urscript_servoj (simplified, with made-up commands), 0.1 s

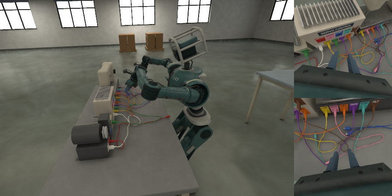R joints 95 96 -73 130 -86 87 26, 356 -371 171, 37 6 -93, 17 -99 0, 29. L joints 107 22 -87 108 -101 72 57, 465 -44 215, 48 -34 -81, -56 -83 1, 29. Torso joints 344. Base. Camera 417 1030 672, -8 -89 -45, -99 11 -3
right: servoj([1.6541, 1.6722, -1.2787, 2.2772, -1.5009, 1.5113, 0.4521])
right: rq_move(188)
left: servoj([1.8738, 0.3753, -1.5251, 1.8851, -1.7699, 1.2539, 1.0003])
left: rq_move(188)
set_torso([0.344])
set_base([0.000, 0.000, 0.0000])

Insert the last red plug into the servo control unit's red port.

right: servoj([1.6542, 1.6716, -1.2783, 2.2780, -1.5016, 1.5124, 0.4534])
left: servoj([1.8824, 0.4738, -1.4168, 1.9310, -1.5852, 1.2332, 0.6882])
set_base([0.000, 0.000, 0.0001])
